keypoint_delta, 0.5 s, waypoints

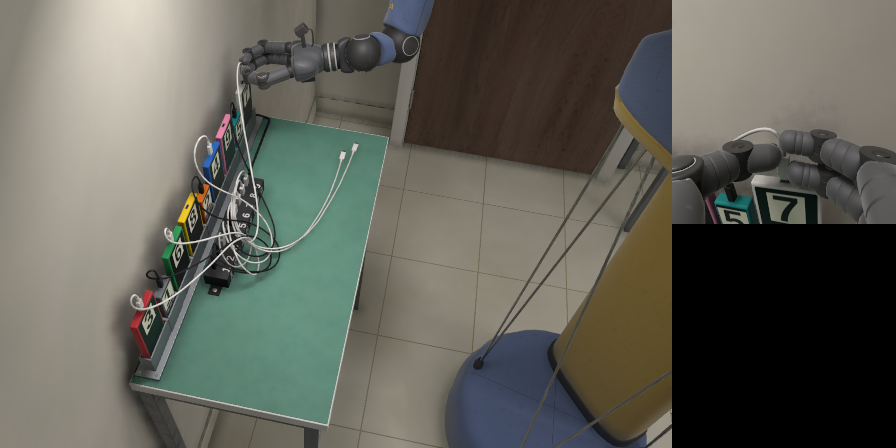R -165 892 1101, -99 15 -5, -3 15 99, 1, tips 0 -14 159, 15 5 160, -15 14 160. Base. Camera 1889, 3 79 61, 100 -4 0

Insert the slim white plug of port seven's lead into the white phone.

R500506502500495502500495492t500507496i500496498m500495498 B500500500
